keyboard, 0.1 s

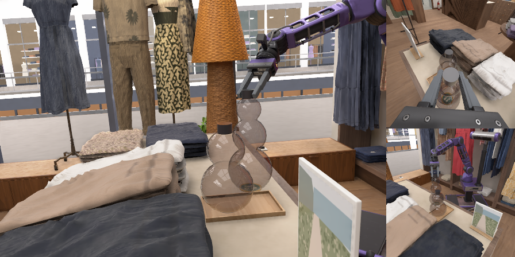R 150 111 903, -50 57 -65, -79 1 61, 37. Camera 401, -1 22 98, 100 6 0

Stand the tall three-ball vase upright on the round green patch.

> f1 z24
